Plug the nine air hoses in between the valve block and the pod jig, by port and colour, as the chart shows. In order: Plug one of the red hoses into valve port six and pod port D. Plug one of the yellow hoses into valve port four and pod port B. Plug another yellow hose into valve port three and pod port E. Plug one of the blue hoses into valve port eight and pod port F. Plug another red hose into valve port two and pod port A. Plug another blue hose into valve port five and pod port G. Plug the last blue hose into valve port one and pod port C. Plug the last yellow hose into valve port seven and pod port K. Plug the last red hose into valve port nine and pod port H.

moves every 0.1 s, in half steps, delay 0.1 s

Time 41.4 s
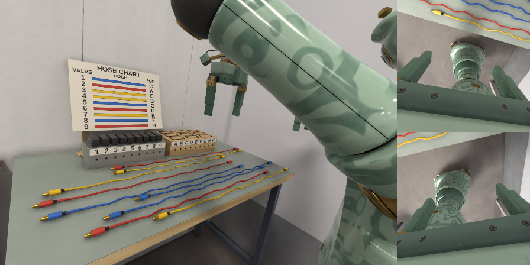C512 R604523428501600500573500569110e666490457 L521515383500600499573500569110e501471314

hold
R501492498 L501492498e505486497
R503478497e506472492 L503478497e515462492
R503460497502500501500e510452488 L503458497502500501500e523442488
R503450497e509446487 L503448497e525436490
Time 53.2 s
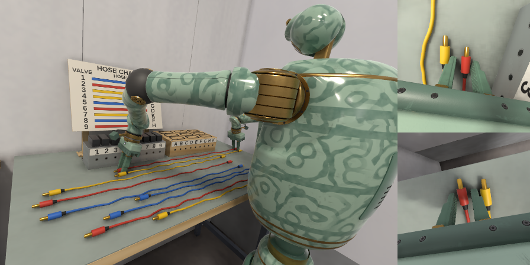C512 R579592566519597517567500425015e619516511 L436593430481597482434500575016e466502380

hold
hold
R500498500 L497500500
R499482499 L499484501
R498458496501496499500 L500462500500504500500
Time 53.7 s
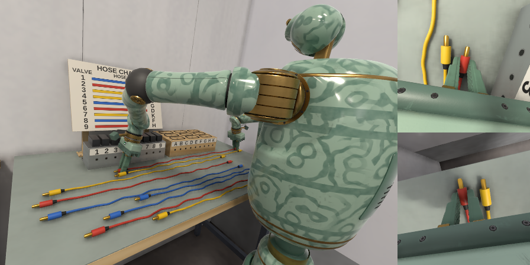C512 R579591566519597517567500425015e620515511 L436592430481597483434500575015e465502380

R492438485500482500500 L507440498500518500500e492458482
R486432471500470500500 L514430496500530500500e491450471
R478444462500464500500 L517440499500536500500
R471458458500462500500 L514458502499536499500
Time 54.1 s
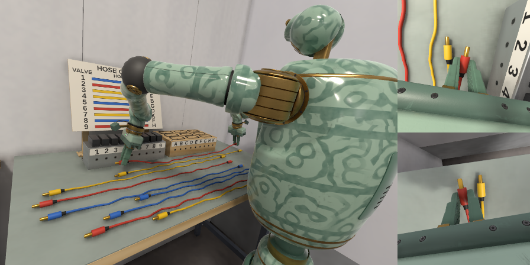C512 R577579562517596521577500436015e627507513 L438580430478597486446499584015e464493374

R463470454499462499500 L514472505499538499500
R460478451497462500500 L516476506500538500500
R456482447497462500500 L519480506500538500500
R456484444500462500500 L519484506500538500500
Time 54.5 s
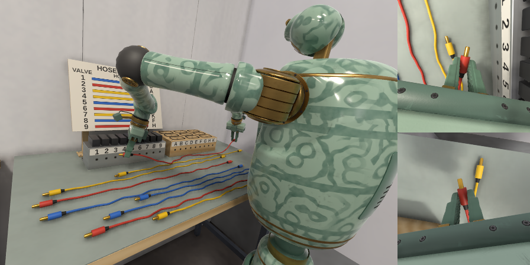C512 R569573552510597524592500461015e629504514 L441574431475597493471500596015e463490369

R452486443500462500500e489500501 L519486509500536500500
R450490445500462500500 L518488510500536500500
R447494442499462499500 L519492512500538500500
R444492439497462500500 L518494513500538500500
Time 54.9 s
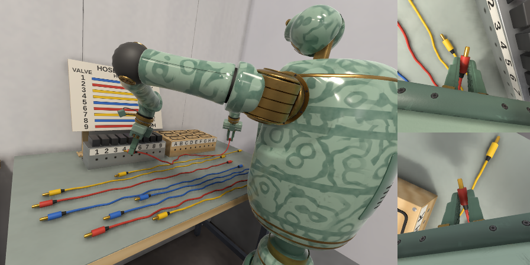C512 R559571540503596526599500488015e625504514 L445572433474597500499500600015e462490366

R444494437499462501500 L518496513500538500500
R443498438500462500500 L518496513500538500500
R440500438500462500500 L518498513500538500500
R438500437499462501500 L518502516500538500500
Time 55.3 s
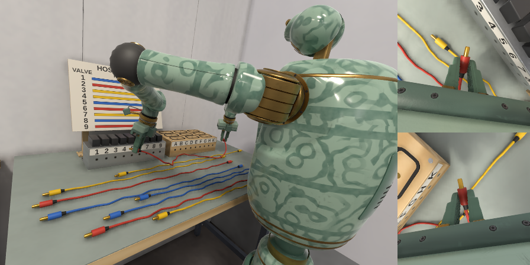C512 R546570527496597526599499517015e618503513 L449571436475597507527500596015e462491365

R437502436499460501500 L517504517500538500500e500502500
R436506437500462500500 L517504517500536500500
R433508437500462500500 L515508519500536500500
R428512436500462500500 L515512522500538500500
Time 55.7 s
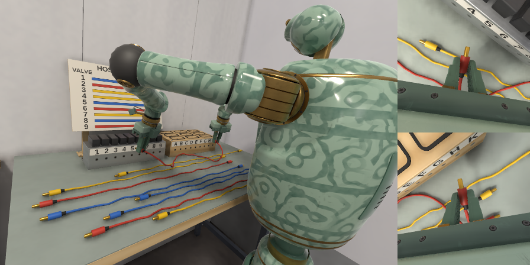C512 R533571514489597523590499544015e607504510 L452572440478597513553500585015e462493365

R421520438499464501500 L513520528500538500500
R422530443499468501500e434528468 L510528531500536500500
R434538463501478501500e441534466 L503540532501524499500
R450542484501492501500 L493546532503510500500
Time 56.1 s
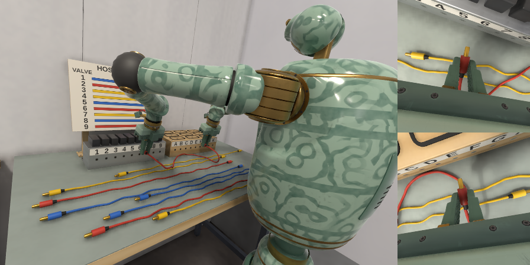C512 R516577502484597519576500565015e593509504 L454577446483597518573500568015e463498370

R470536500 L490540523501504501500
R486528506 L492526515
R497514506 L497512506
hold
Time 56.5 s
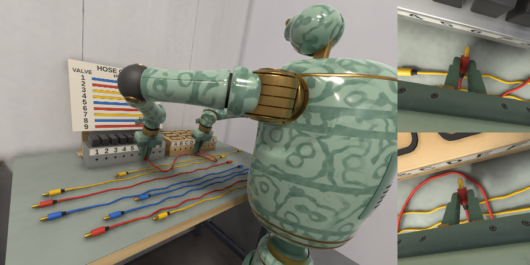C512 R510584501483597519575500566015e589513501 L453585451483597519575500566015e464502374

hold
hold
hold
R499500504 L499498501
R496500507 L496496504
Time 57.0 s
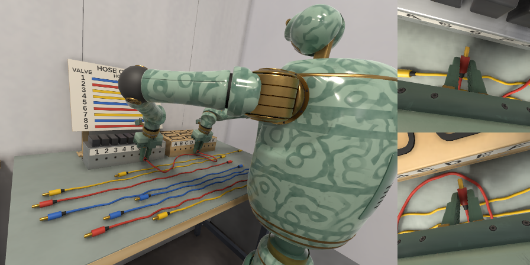C512 R511584502483597519575500566015e589513501 L453585451483597519575500566015e464502374

R495498509 L496496507
R495498506 L496498507
R495498506 L495498506
R495500509 L493498507
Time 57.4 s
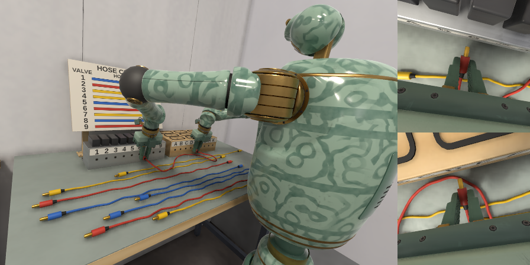C512 R509584503483597519575500566015e588513500 L451585452483597519575500566015e464502375

R495500509 L495498509
R495500509 L495500509
R493498507 L493498507
R492498509 L493498507
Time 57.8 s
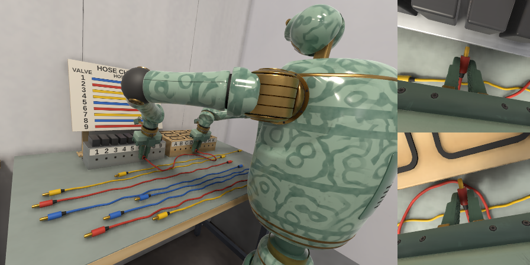C512 R508584505483597519575500566015e587513499 L450585454483597519575500566015e465503377

R492498509 L493498507
R492500509 L492498509
R493500510 L491498510
R492500512 L491498510
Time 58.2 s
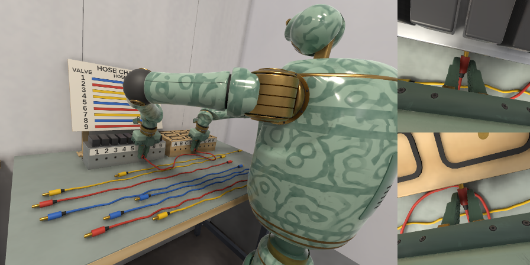C512 R506584507483597519575500566015e585513498 L449585455484597519575500566015e465503379

R491500513 L491498510501498501500
R492500512 L491498510
R489500515 L487498512
R487500518 L484498515
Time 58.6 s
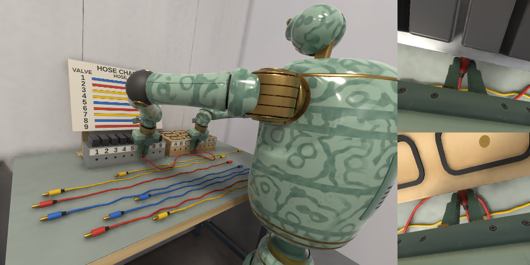C512 R505584508484597518575500566015e583513497 L448585457484597519575500566015e466504381

R487500518 L484498515
hold
hold
R497500506 L497498503
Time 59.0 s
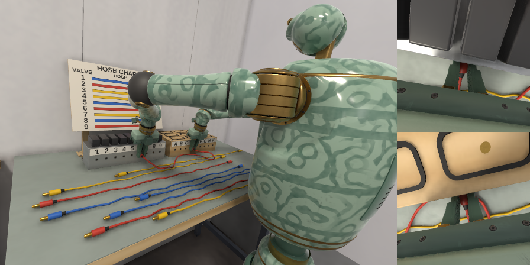C512 R505584508484597518575500566015e583513496 L447585457484597518575500566015e466504382

R500500500 L501498499
R501500499 L503498497
hold
hold
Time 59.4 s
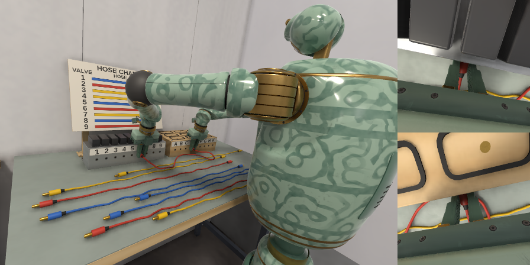C512 R505584508483597519575500566015e584513497 L447585457483597519575500566015e466504380

R501498501500500500514 L501498499500500500514
R501498501500500500512 L501498499500500500512
hold
R501500499
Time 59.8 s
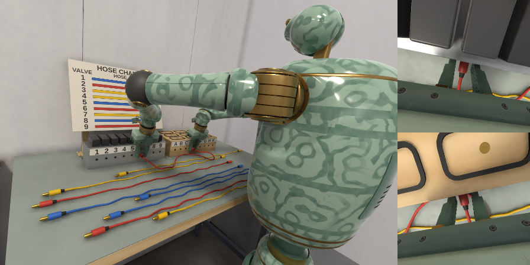C512 R505584509483597519575500566027e584513497 L447585457483597519575500566027e466504380

R501496499 L501496499
R503480497 L504478496
R508462497500502500500 L505460491500498500500
R524446497500510500500 L509444481500488500500e492460479
R540440503500520500500 L511440472500478500500e492454476
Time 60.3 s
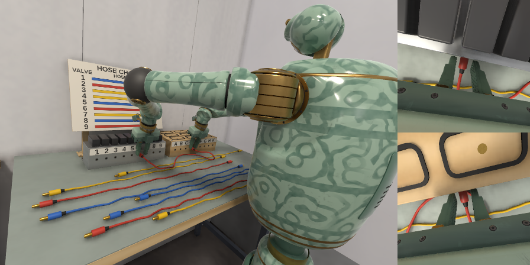C512 R506579508483597519576500565027e586508500 L448579456483597519574500568027e464499377

R549454511500528500500 L507456471500470497500e495462479
R549472517500534500500 L503476473498464496500
R548486521500536500500 L500488476498462496500
R550490526500536500500 L500490476500462497500
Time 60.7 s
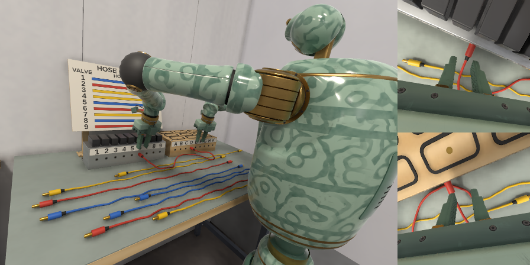C512 R516570511488597523588500547027e594504505 L449571450480597515556499583027e464493374

R553492528500536500500e535502518 L499492477500460497500
R551494530500536500500 L497494476500462497500
R554498532499536499500 L497498476500462497500
R554496535500536500500 L496496478500462497500
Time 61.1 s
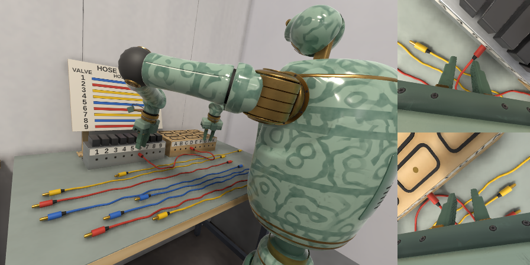C512 R527569517494597525597500522027e602504509 L448570445479597509531498595027e463491372

R556498534500536500500 L494498476500462497500
R559500536500536500500 L494500476500462497500
R559502539500536500500 L493500475500462497500
R560502541499536499500 L493500475500462497500
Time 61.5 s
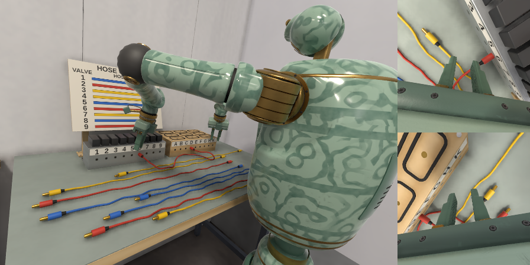C512 R539569525501597526600500496027e610503511 L447570440479598503503498600027e463489371

R563502543499536499500 L493502475500462497500
R565502545500536500500 L491504474500462497500
R566504546500536500500 L491504474500462497500
R568506547501534499500 L491506474500464497500
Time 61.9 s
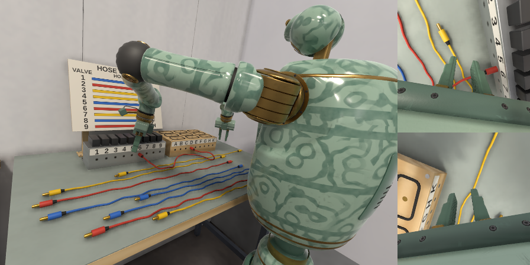C512 R552570534508597524595500469027e619503513 L445571435481598497474498597027e463489370

R571508550501536499500 L491506474500464497500
R572510551500536500500 L490508472500462497500e500496494
R574512553500536500500e540512501 L488512471500462497500e500496494
R575518554500534500500 L488516471500462497500
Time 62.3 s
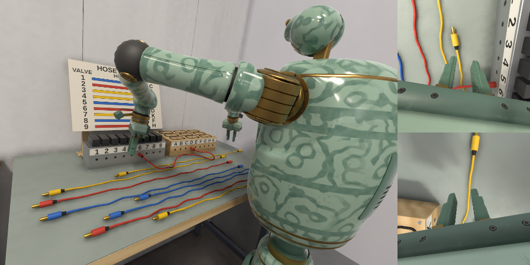C512 R567571545514597521584500445027e628504514 L443572429484598492448499586027e463488368

R575528557500534500500 L487526470500462497500
R571534556500532500500 L486532471500464497500
R549532536501522499500 L489534479501476499500
R525526517 L497530489501488499500
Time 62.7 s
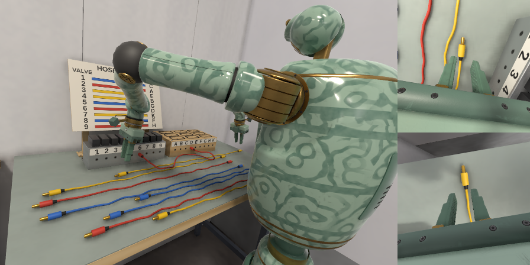C512 R582578557519597517568499427027e633508513 L440578423489599488428500569027e462491367

R506514505503502500500 L498518496
hold
hold
R501498499
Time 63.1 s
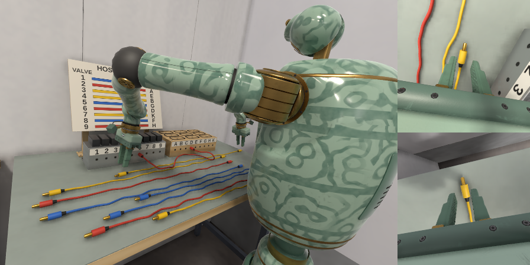C512 R583581558520597517567500425027e633509513 L440582423490599488426500567027e462492368

R501502499 L501500499
R501514499 L503514500500498500500
R503530497 L503532500500496500500
R503544500 L501544501
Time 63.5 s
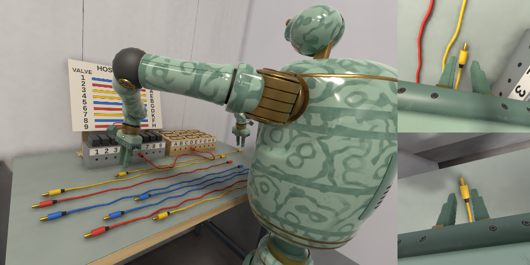C512 R584584558520596518567500425027e632510513 L440585423490599488425500566027e462494369

R503548500 L501548499499498501500
R501536499 L501536499
R501520499 L500520500
R501508499
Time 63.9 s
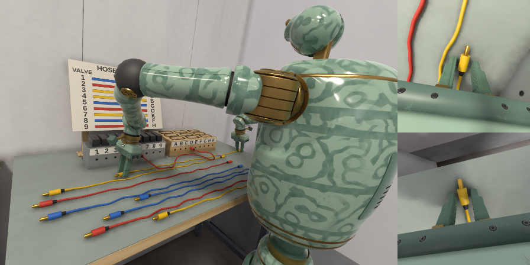C512 R584592558520596517567500425027e631514512 L440593423490599487424500565027e463499371

L501500499
hold
L500500500
R501502499499500501473 L500500500500500500473
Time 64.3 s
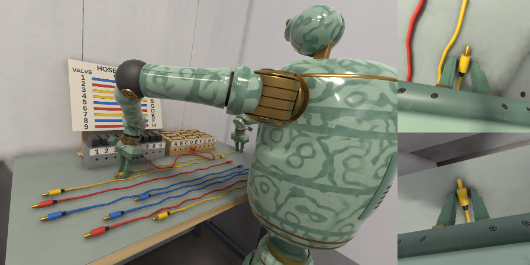C512 R584592558520596518567500425026e631515512 L440593423490599488424500565027e463499371

hold
R500502500500500500500
R499502501
R499498501 L500496500
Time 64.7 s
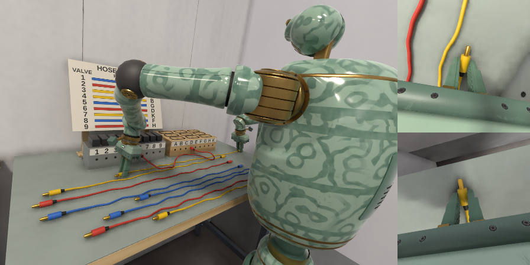C512 R584592557520597517566500425015e631515512 L440593423490599488424500565015e463499371

R499482499500498500500 L500480500
R498462496500496500500 L500460500500504500500
R491442486500484500500 L503440500501518499500
R482434476500472500500 L504436501500530500500
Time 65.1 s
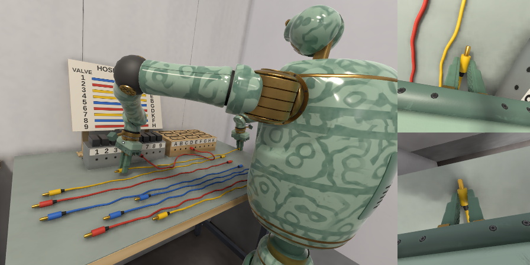C512 R583585556518597518571500429015e633511513 L440585423489599489428500569015e462495368

R470444465500466500500 L503446503500536500500
R464460460499466499500 L502460504500538500500e499478489
R456470456499464499500 L502470504500538500500
R451476453499464501500 L503476505500538500500
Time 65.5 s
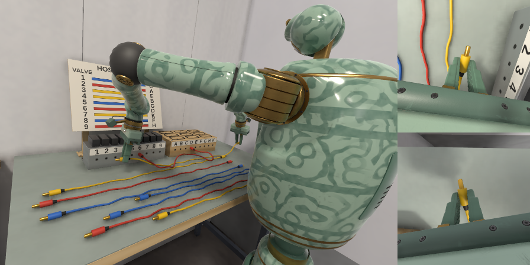C512 R576575548514596523586500450015e634505513 L441576424486599492450500586015e462490364

R448480450499464501500 L503482505499536499500
R445484448500464500500 L503484505499536499500
R443486447500464500500 L503486505500538500500
R440488444500466500500e467502500 L503488508501538501500
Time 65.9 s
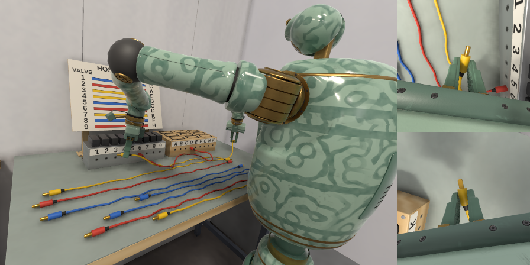C512 R564572538507596525597500475015e630503514 L441573425485599496475500597015e462489362

R437490444500466500500 L503492508500538500500
R436494443497464500500 L503492508500536500500
R432494441497464500500 L502494507500536500500
R430496440500464500500 L503496508500538500500
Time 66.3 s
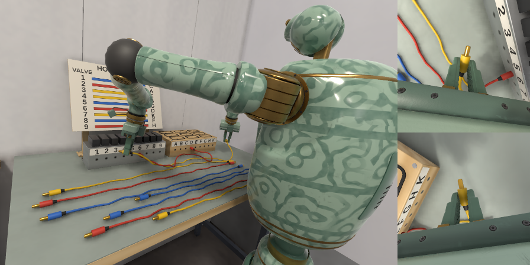C512 R550570526500597525600500501015e621503513 L442571427484599500503500600015e462490360

R429498439501464501500 L503496508500538500500
R427498440499464501500 L502498510500538500500
R426500439499464501500 L502500510500538500500
R423502439500464500500 L501502511500538500500
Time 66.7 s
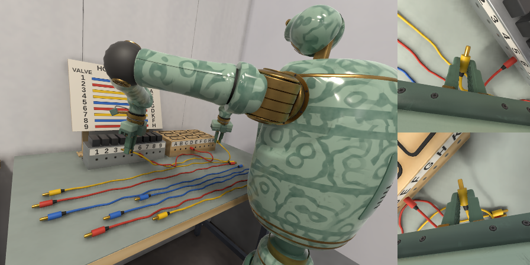C512 R535570513493597524596500527015e608503511 L442571429485599505531500595015e462492359

R421504438500464500500 L501504511500536500500
R419506438500464503500e432512471 L499504513500538500500
R417510439500466503500e432518466 L499508513500538500500
R416514441500466500500e430518459 L499510516500538500500
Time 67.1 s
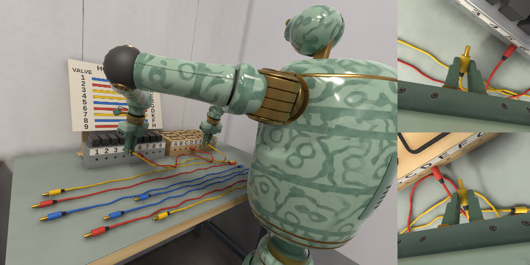C512 R517572500487597522586500551015e593505505 L442572432487599509556500583015e461494360

R412522445500468500500e426520450 L497518519500538500500
R415528454500476503500e432524447 L491526525500534500500
R432534471500486503500e445530451 L487538526501524501500
R453538490 L484544526
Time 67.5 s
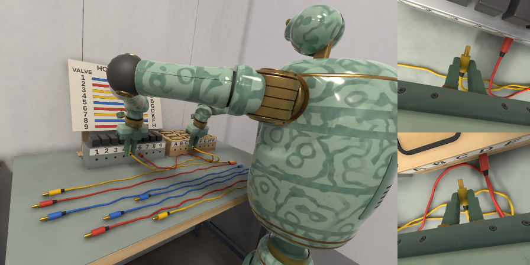C512 R500578490483597519575500566015e578510493 L440578437490599511574500567015e462499365

R473534503 L487538521500504503500
R488524508 L491528513
R497514506 L495514506
hold
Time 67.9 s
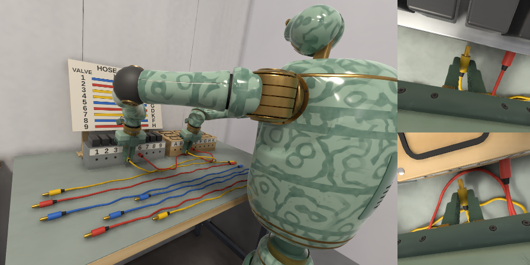C512 R496583491483597519575501566015e575514489 L438585440489599512575500566015e463503370

L501498499
hold
hold
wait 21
R499500501
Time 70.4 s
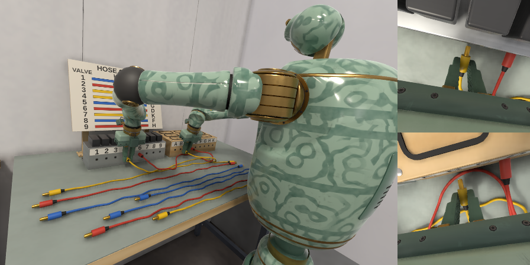C512 R496583491483597519575501566015e575514489 L438585440489599512575500566015e463503369

R497500503 L499500501
R496500504 L497500503
R496500507 L497500503
R496500507 L497500503
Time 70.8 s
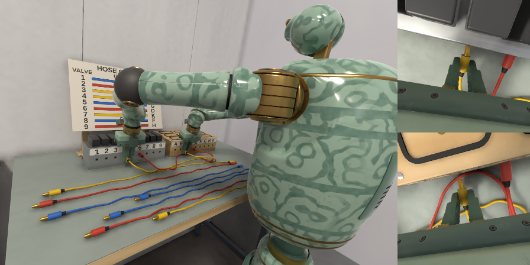C512 R495584492483597519575501566015e574514488 L437585441489599512575500566015e463503370

R496500507 L496500504
R493498507 L497498506
R493498507 L496498507
R493498507 L493498507
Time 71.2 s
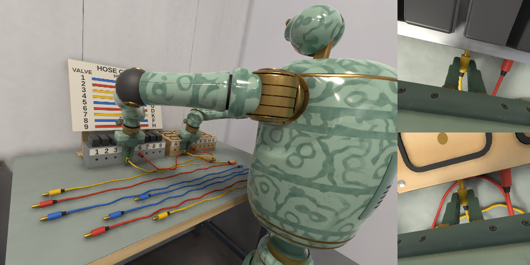C512 R494584494483597519575501566015e573514487 L436585442489599512575500566015e463504372

R493500507 L493498507
R493500510 L492498509
R492500512 L491498510
R491500513 L489498512
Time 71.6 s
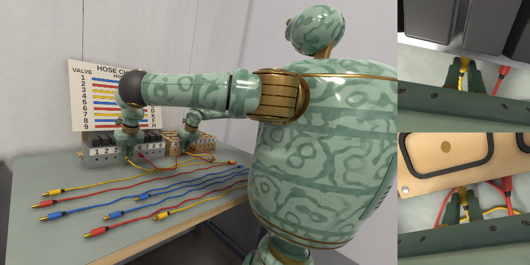C512 R492584495483597518575501566015e572514485 L435585444490599511575500566015e464505374

R492500512 L491498510
R491500513 L489498512
R488500516 L487498515
R487500518 L485498516
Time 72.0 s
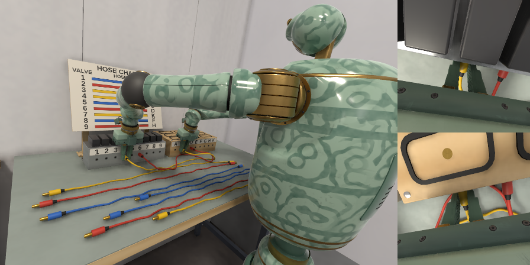C512 R491584496483597518575501566015e570514483 L434585445490599511575500566015e465505376

R488500516 L488498513
hold
hold
R496500507 L496498504e497488495
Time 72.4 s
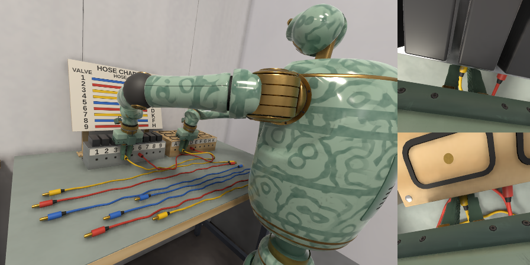C512 R491584497483597518575501566015e569515483 L434585445490599510575501566015e465506377

R500498500 L503498497
R501498499
L503498497
hold
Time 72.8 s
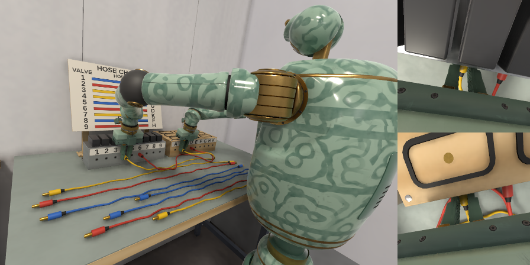C512 R491584497483597519575501566015e571514485 L434585445489599512575500566015e464504376

hold
R500498500501500501514 L503498497500500500515
R500498500500500500512 L503498497500500500512
hold
hold
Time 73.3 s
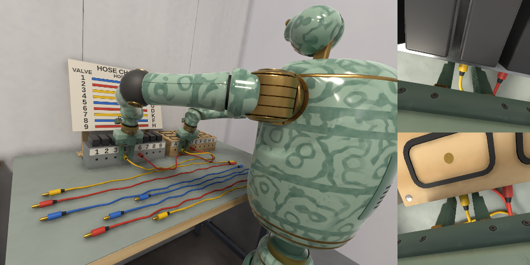C512 R491584497483597519575501566027e571514484 L434585445489599512575500566027e464504375

R503488497 L501490499
R507468495 L503474497
R515452492501506501500 L504456487500496500500
R529444488500516500500 L506442473500488500500
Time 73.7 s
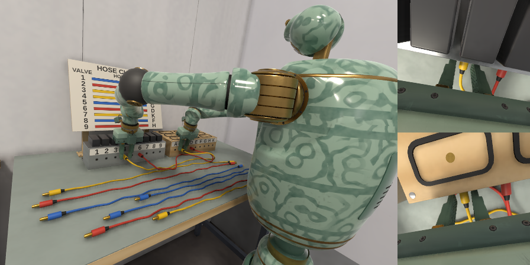C512 R492579496483597519575501566027e572511487 L434581444489599512575500566027e463501373

R538448488500526500500 L504446463501482501500
R539464492500534500500 L498464463500474503500
R537482495500538500500 L494480465499470501500
R535490497499540499500 L491486468500468500500
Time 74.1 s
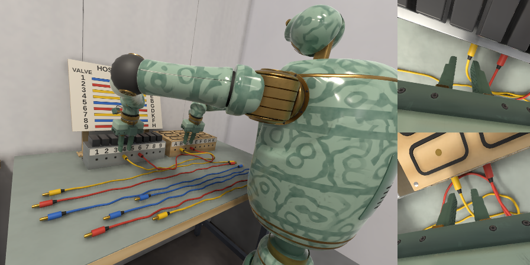C512 R499570494486596523587501549027e577505493 L434572437486598510564501577027e462495365

R537494498499538499500 L489490464500468500500
R537492498500538500500e513500512 L489492464500468503500
R538494499500538500500 L488494462500470503500
R540496501500538500500 L487496464499470501500
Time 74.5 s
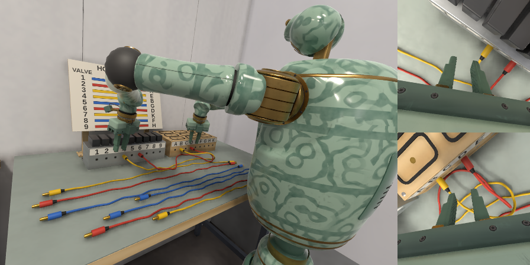C512 R507569494493597525597501523027e580504496 L432570430483598507544502590027e461493359

R540498501500538500500 L484496464499468501500
R540498501499538499500 L485498463500468503500
R541498502499538499500 L484498461500470503500e500488482
R543498503500538500500 L482498460501470501500
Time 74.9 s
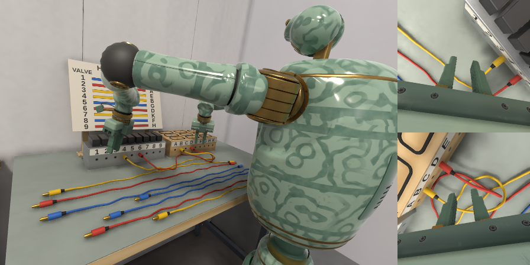C512 R515569494501597526600500494027e584504499 L428570422480598502522502598027e461492355

R544500502500538500500 L482498460501468501500
R544502502500538500500 L481500459499468501500
R544502502499538499500 L479500457499470501500
R547502504499538499500 L478502456500468503500
